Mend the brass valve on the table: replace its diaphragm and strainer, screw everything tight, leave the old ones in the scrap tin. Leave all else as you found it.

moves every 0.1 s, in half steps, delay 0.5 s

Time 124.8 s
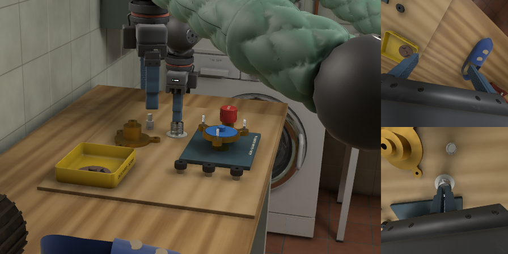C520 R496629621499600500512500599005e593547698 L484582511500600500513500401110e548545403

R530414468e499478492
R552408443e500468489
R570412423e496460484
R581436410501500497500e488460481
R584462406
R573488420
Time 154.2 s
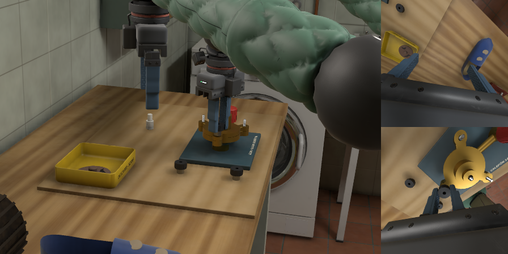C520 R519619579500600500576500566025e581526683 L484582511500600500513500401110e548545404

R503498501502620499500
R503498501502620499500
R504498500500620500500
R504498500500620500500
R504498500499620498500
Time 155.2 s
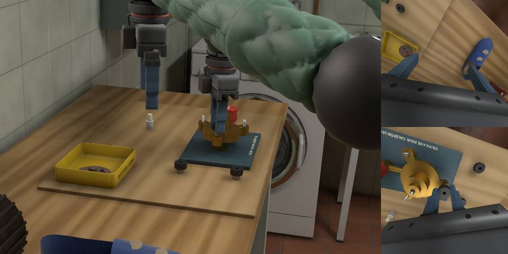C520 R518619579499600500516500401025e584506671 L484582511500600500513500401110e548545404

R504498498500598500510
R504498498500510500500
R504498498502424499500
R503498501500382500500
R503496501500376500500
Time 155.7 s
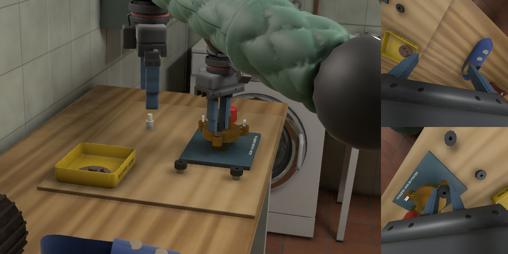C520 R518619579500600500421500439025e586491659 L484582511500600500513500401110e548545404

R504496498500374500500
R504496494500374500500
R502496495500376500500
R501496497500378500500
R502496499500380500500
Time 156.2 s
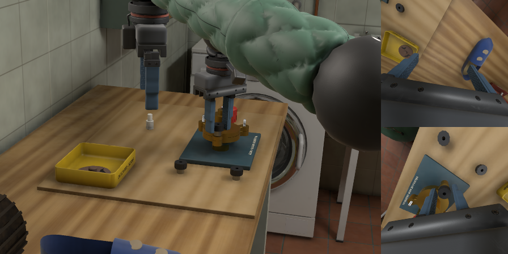C520 R518619579500600500425500434035e586493661 L484582511500600500513500401110e548545404

R503498501500384500500
R504498498501380502500
R504498498501382502500
R503496497500380500500
R501496497500380500500
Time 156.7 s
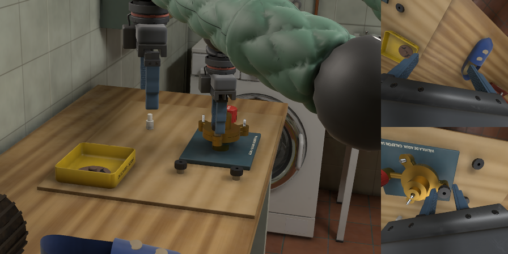C520 R518619579500600500525500403035e583509673 L484582511500600500513500401110e548545404

R502498499500380500500
R502498499500382500500e482538510
R502496499500382500500
R504498498500382500500
R504496498501380502500
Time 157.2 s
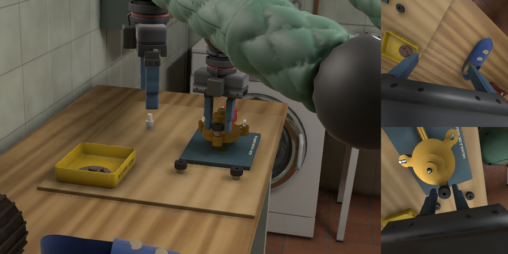C520 R519619579500600500596500473035e582519679 L484582511500600500513500401110e548545404

R503496497500382500500e484530504
R501496497500382500500
R502498499500384500500
R502498499500382500500
R504498498500382500500e486524504
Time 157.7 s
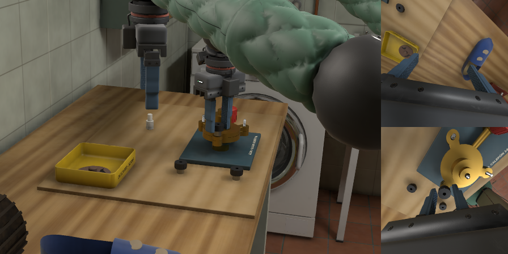C520 R518619579500600500570500571035e580527683 L484582511500600500513500401110e548545404

R504496498500400500500
R504496498500442500500
hold
hold
hold
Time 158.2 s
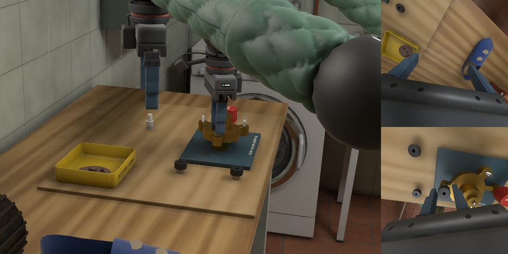C520 R518619579500600500473500596035e579533685 L484582511500600500513500401110e548545404

hold
R501498497500546500483
R501498497500594500500e492490490
R501496497501616502500
R502496499501620502500
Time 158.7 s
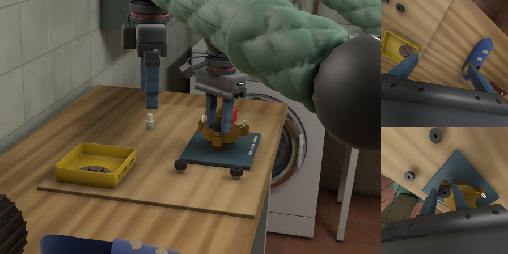C520 R519619579500600500433500574035e579535686 L484582511500600500513500401110e548545404

R502496499500618500500e495480489
R502496499500620500500
R502496499500618500490e494478485
R502496499500618500500
R502496499500618500500e493478483
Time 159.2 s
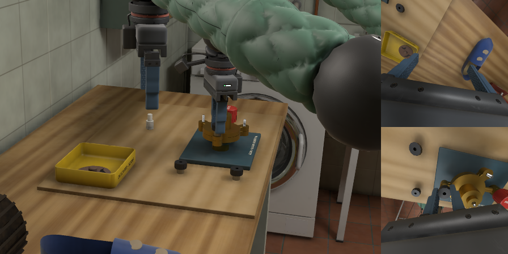C520 R518619579500600500489500599025e579533685 L484582511500600500513500401110e548545404

R502496499500618500500
R502496499500620500500
R502496499500620500500e493472477
R502496499502620499500
R502496499502620499500
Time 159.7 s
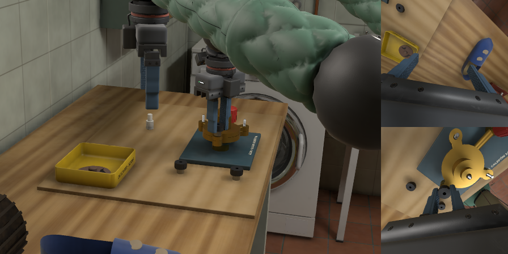C520 R518619579500600500581500559025e580526683 L484582511500600500513500401110e548545404

R502496499500620500500e495466472
R502496499500620500500
R502496499500618500500
R502496499500620500500
R502496499500620500500
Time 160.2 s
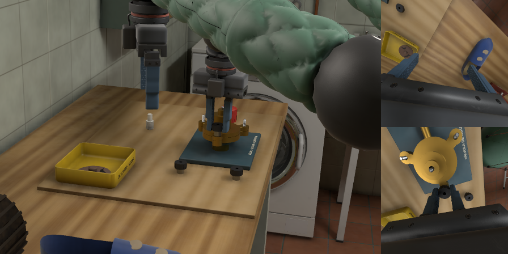C520 R518619579500600500591500459025e582519679 L484582511500600500513500401110e548545404

R504496498500622500500
R504496498500624500500
R504496498500622500500
R504496498500624500500
R504496498500624500500
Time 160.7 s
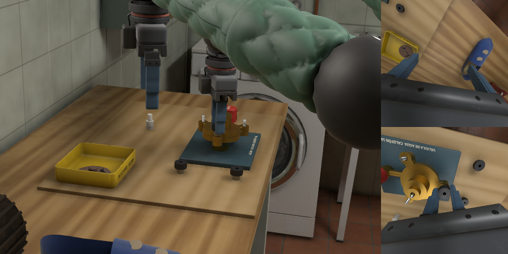C520 R518620579500600500508500400025e583508672 L484582511500600500513500401110e548545404

R502496499500604500510
R502496499500516500509
R502496499502430499500
R503498501500382500500
R503498501500374500500
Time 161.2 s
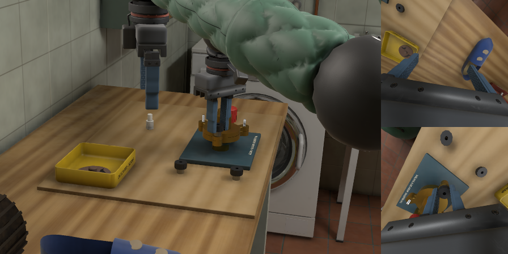C520 R518620579500600500415500448025e586493660 L484582511500600500513500401110e548545404

R504496498500374500500
R505496496500376500500
R502496495500378500500
R501498497500380500500
R502496499500380500500
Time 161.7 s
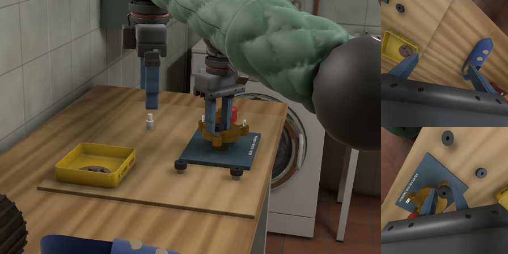C520 R518620579500600500431500427034e586494661 L484582511500600500513500401110e548545404

R503498501500382500500
R504498498500382500500
R503498497501378502500
R503496497501382502500
R502496499500380500500
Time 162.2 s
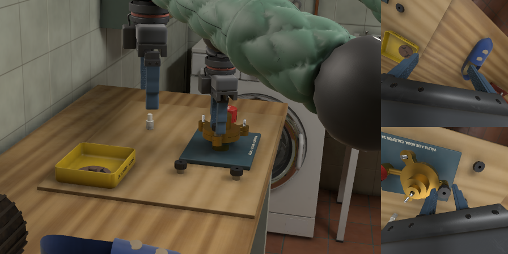C520 R518619579500600500532500405034e583510673 L484582511500600500513500401110e548545404

R502496499500382500500e483538511
R502498499500382500500
R504498498500382500500
R503496497500380500500e483532505
R503496497500382500500
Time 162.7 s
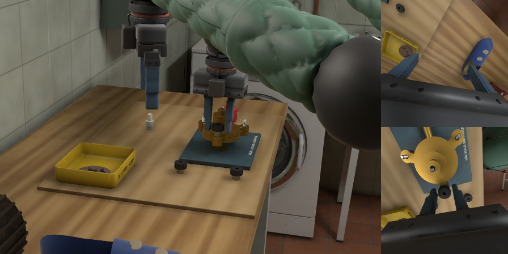C520 R518619579500600500598500482034e581519679 L484582511500600500513500401110e548545404

R502498499500382500500
R502496499500382500500
R504496498500384500500e486526504
R503496497500380500500
R502498499500380500500
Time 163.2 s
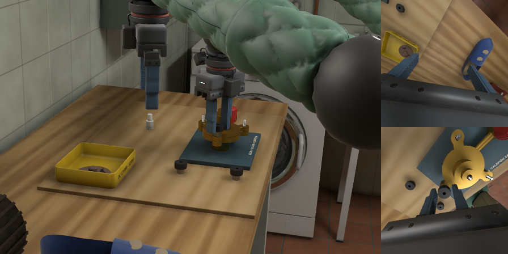C520 R518619579500600500564500576034e580527683 L484582511500600500513500401110e548545404

R502496499500412500484
R504498498498494501500e493508499
R503498497498572501500e492498492
R502498499500612500500
R502498499500620500500e491482484
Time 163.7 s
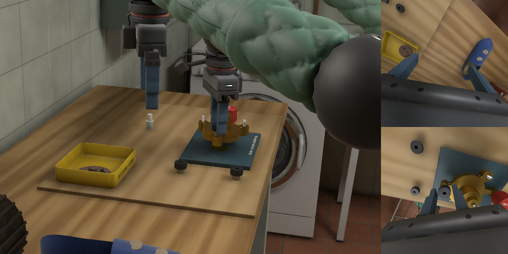C520 R518619579500600500465500594034e579533685 L484582511500600500513500401110e548545404

R502498499500620500500
R502498499500620500490e491480484
R502498499500620500500
R502498499500618500500e492478482
R502498499500618500500
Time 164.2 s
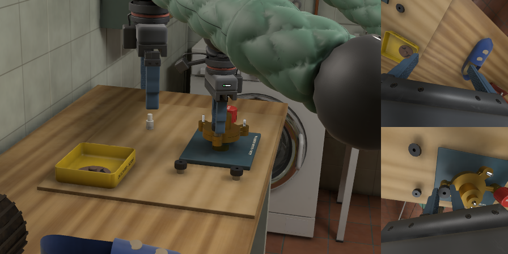C520 R518619579500600500493500600025e579533685 L484582511500600500513500401110e548545404

R502498499500620500500e492476482
R502498499500618500500
R502498499500618500500
R503498501500620500500e494470476
R503498501500620500500
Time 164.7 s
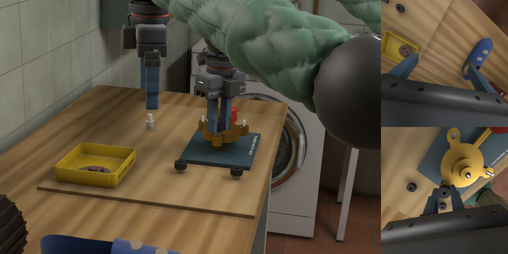C520 R518619579500600500583500555025e580527683 L484582511500600500513500401110e548545404

R503498501500620500500
R504498500499620498500
R504498498501622497500e491462467
R504498498501620497500
R504498498500618500500
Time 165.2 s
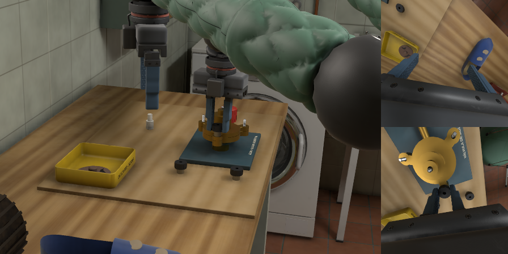C520 R518619579499600500589500455025e581519679 L484582511500600500513500401110e548545404

R504498498500622500500
R504498498500624500500
R504498498500624500500
R504498498500624500500
R504498498500626500500
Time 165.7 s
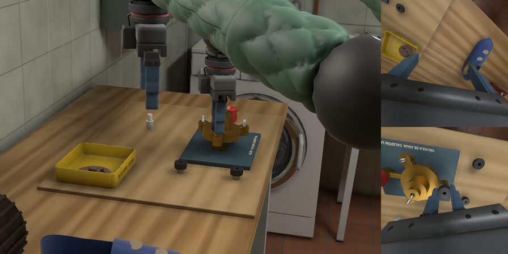C520 R518620579500600500504500400025e583509673 L484582511500600500513500401110e548545404

R504498498502608499500
R504498498502562499500
hold
hold
hold
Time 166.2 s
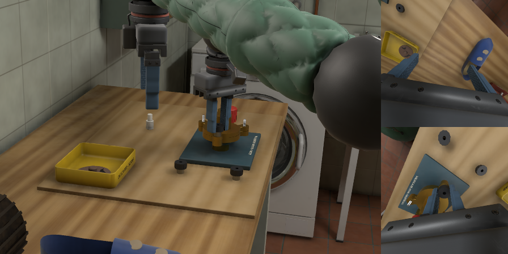C520 R518620579500600500413499451025e586494661 L484582511500600500513500401110e548545404

R504496498500498500516
Re482520508
hold
R502496499500500500500e480520510
Re481518506
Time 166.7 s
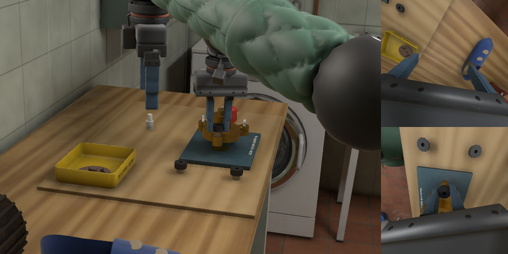C520 R518620579500600500401500488025e587486653 L484582511500600500513500401110e548545404

Re480522510
R503492497e482530518
R503480497e486538534
R502468499500490500500e490550548
R501456497500470500500e491566560
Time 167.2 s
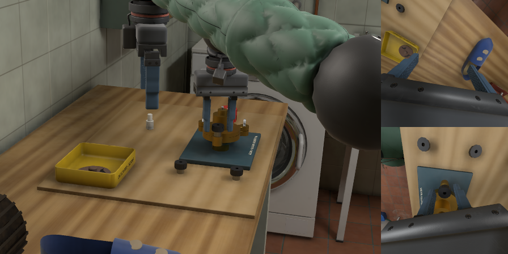C520 R518619579500600500401500488041e587488655 L484582511500600500513500401110e548545404

R496456495500444500500e485566552
R489472489500416500500e471556529
R483488481500398500500e458546509
R476496473500390500500e450544499
R468498470500388500500e444540491
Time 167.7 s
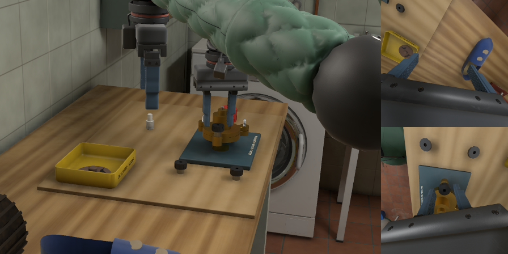C520 R518615579500600500402500483041e587495663 L484582511500600500513500401110e548545404

R462498466500386500500e438536482
R459500463500384500500e435534475
R459508463500386500500e434536471
R461522464500388500500e435542473
R465544469498386501500
